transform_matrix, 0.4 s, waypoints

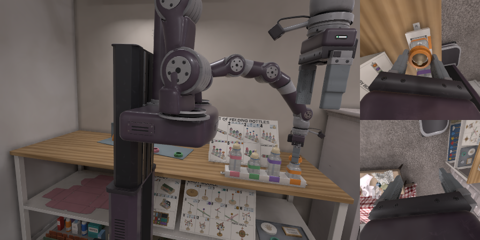R 331 -247 440, 0 0 -100, 0 100 0, 94. L 556 331 131, 0 0 -100, -40 -92 0, 57. Base. Camera 132 -676 455, -16 97 -17, 98 17 5
right matrix: -1.000 0.000 -0.002 0.331 0.000 1.000 -0.001 -0.247 0.002 -0.001 -1.000 0.440; gripper: 0.094
left matrix: 0.915 -0.403 -0.003 0.556 -0.403 -0.915 -0.002 0.331 -0.002 0.003 -1.000 0.131; gripper: 0.057
base: 0.000 0.000 0.000

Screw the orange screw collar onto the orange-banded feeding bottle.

right matrix: -1.000 0.000 -0.001 0.331 0.000 1.000 -0.001 -0.247 0.001 -0.001 -1.000 0.440
left matrix: 0.915 -0.403 -0.001 0.556 -0.403 -0.915 -0.002 0.332 0.000 0.002 -1.000 0.118; gripper: 0.047
